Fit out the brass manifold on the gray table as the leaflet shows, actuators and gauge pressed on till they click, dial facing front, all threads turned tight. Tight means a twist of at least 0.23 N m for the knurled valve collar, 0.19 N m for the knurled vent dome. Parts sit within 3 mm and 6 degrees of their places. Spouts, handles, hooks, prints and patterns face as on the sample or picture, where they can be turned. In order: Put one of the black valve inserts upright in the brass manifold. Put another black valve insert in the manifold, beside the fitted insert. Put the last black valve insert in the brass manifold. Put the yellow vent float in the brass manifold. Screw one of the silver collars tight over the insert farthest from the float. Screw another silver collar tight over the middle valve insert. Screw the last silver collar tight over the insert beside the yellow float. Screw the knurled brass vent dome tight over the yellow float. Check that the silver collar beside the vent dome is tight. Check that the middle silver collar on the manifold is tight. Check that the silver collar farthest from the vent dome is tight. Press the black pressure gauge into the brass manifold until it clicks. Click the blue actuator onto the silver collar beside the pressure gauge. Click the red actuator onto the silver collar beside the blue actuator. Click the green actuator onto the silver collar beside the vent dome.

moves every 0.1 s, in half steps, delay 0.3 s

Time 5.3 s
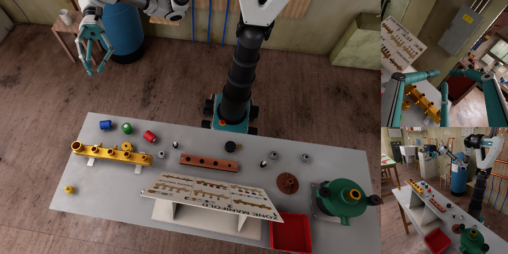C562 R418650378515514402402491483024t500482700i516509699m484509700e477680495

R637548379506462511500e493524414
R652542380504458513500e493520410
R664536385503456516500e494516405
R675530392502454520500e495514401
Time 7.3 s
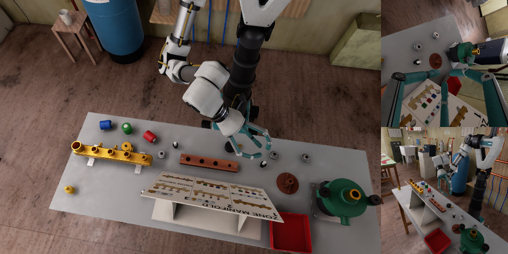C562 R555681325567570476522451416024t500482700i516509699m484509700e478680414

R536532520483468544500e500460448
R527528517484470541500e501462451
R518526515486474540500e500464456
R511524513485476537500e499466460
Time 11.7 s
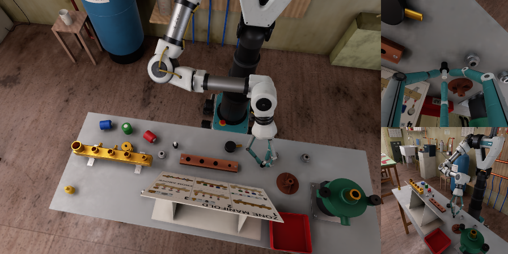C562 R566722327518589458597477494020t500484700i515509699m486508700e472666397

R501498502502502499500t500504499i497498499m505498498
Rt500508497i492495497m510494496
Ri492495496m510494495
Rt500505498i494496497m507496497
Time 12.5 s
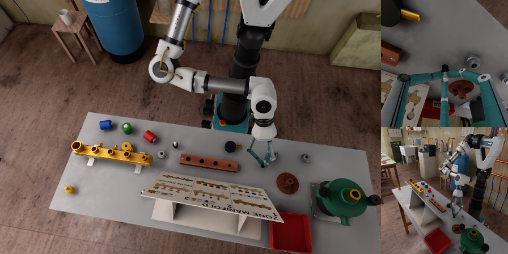C562 R566724327518589459597477492007t500491699i511506699m492505699e473666397

R501484502i490494496m510494496
R492474503500502500500t500509497i487492495m512493495
R480464502500504500500t500510497i486492495m513492495
R457460504502510499500t500510496i486492494
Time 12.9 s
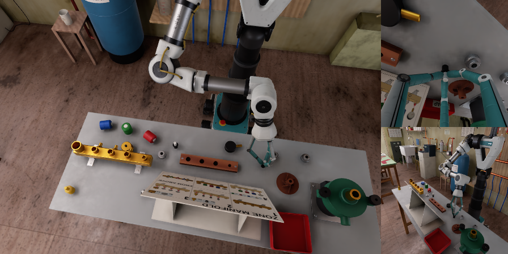C562 R566724327518589459597477492007t500492699i510506698m492505698e473666397

R434460503502514499500
R407464505502520499500e433476526
R386468506502526499500
R374470508503530501500
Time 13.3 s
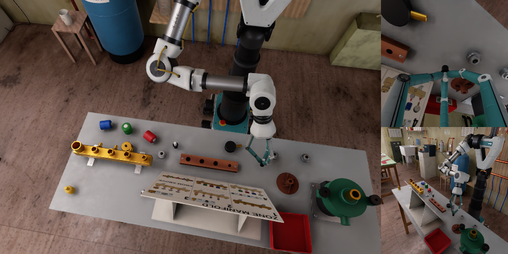C562 R563718327517589459597477490006t500492699i510506699m492504698e470665397

R370470507503530501500
R370470507501530502500
R370468507498530501500
R370468507498530501500
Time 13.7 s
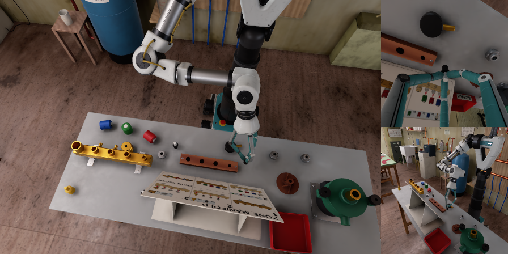C562 R544713328512590458594476476006t500492698i510506698m492504699e457661403

R370466507499530503500
R370466507499532503500e432450554
R372466507501532502500
R372466507501530502500i486491494m514493495
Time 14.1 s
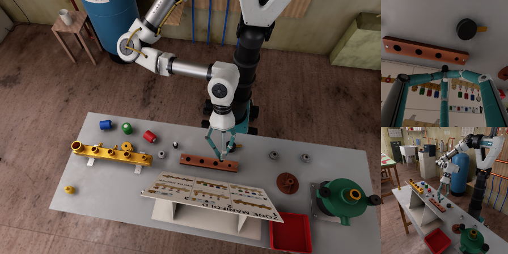C562 R520708329504590456588476459006t500492698i510506698m492504699e444655413

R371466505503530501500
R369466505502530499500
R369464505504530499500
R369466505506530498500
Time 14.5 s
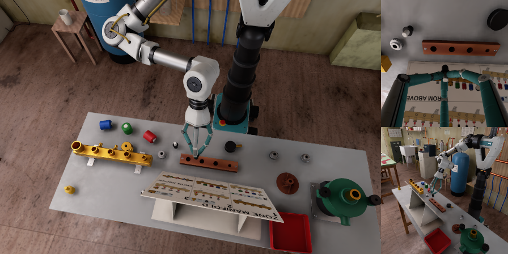C562 R496702330495590456579477444006t500492698i510506698m492504699e433647422

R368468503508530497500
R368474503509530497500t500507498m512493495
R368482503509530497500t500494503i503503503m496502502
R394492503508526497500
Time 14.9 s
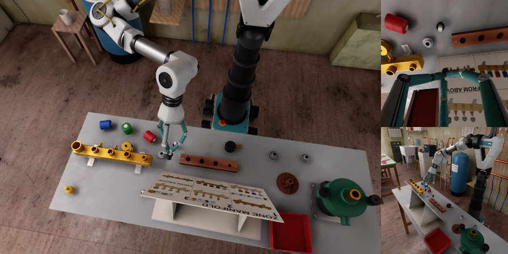C562 R472697331488591460568478430000t500496697i506502697m495503698e425637431

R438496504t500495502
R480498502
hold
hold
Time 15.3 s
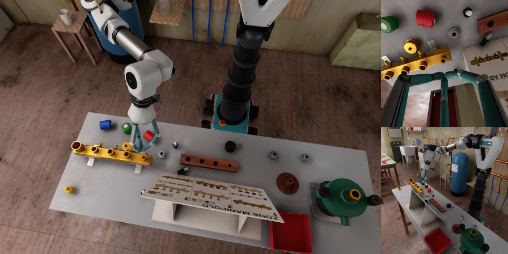C562 R449694331484593467553480418004t500491699i508504699m493504699e420629437

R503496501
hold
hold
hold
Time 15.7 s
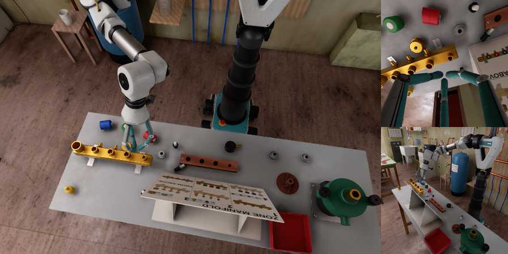C562 R446694332483593468551481416007t500490700i508505700m492505700e420629438

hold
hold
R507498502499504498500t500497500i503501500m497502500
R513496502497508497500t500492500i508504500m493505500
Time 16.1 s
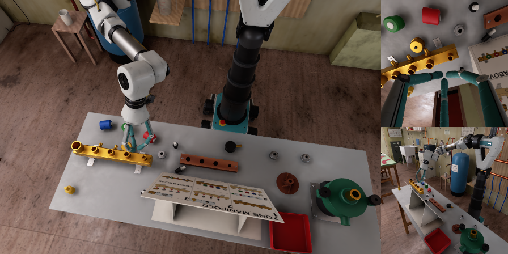C562 R446694332483593468551481416007t500490700i508505700m492505700e420629438

R523494499494516494500i507504500
R533492498491522492500m495503500
R543490496490530489500
R551490496487536485500t500501500i499499500m502499500
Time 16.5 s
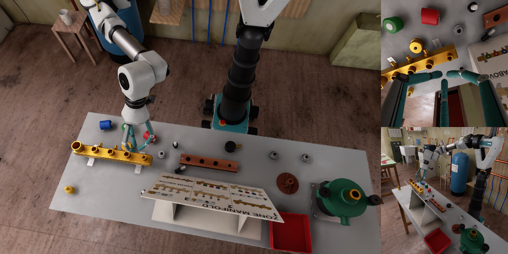C562 R446694332483593468549480415014t500486700i511506700m489507700e420629437

R555490494484540484500t500506498i493496497m508495497
R557492494484540482500t500502500i498499500m502499500
R555496494483540480500m499500500
R555498494483540480500
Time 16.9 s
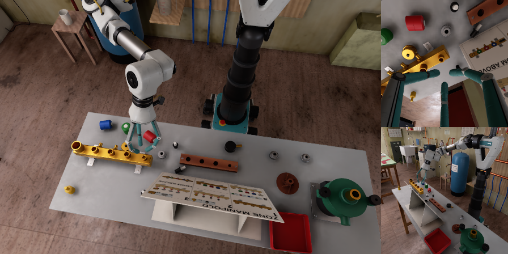C562 R454692330484592465530471409022t500483700i515509700m485509700e422634435

R556504496483540480500
R558504496484540478500
R555508494490540476500
R553508493494538475500
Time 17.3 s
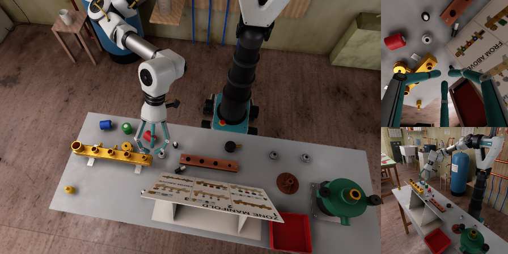C562 R462692329485590460507461408018t500484700i513508700m486508699e425638434

R548516493498538475500
R542522493503538476500
R534530493509538476500
R529534493513538477500
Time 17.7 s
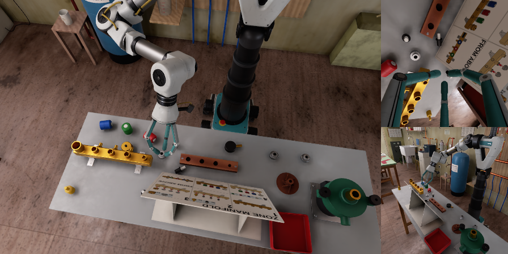C562 R473694327488589457476455414019t500484700i514508700m486508699e431647430

R525538494518538477500e529524472
R525540494518538479500
R523540492519538481500
R523540492519538481500
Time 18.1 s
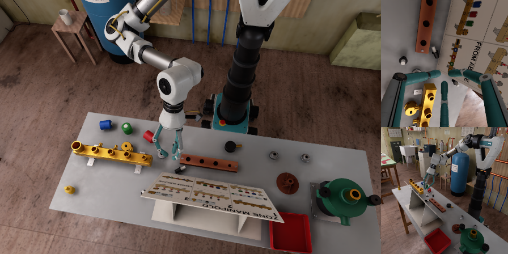C562 R478699326491593463453463419019t500484700i514508700m486508699e435652427

R523540492520540483500
R523542494520540483500
R523542494520540485500
R522542495519538487500
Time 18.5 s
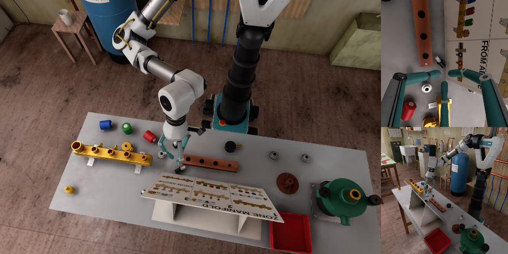C562 R482706326496597476432479430019t500484700i514508700m486508699e442657421

R520542496516532491500
R516540497515526493500
R510534499509518495500
R506526500506510498500
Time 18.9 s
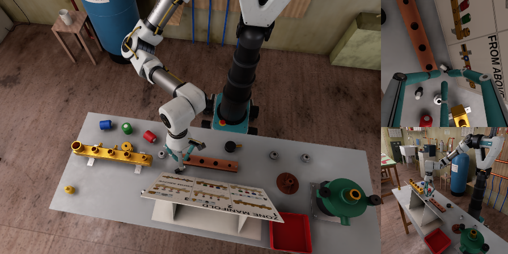C562 R486714325501599488416495447019t500484700i514508700m486508699e449662415

R504516501502504499500
hold
hold
hold
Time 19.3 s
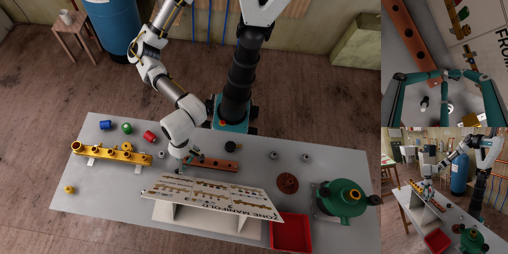C562 R488721325504600495409501458019t500484700i514508700m486508699e453664413

hold
hold
hold
R501496502
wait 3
R502500499
R501504497
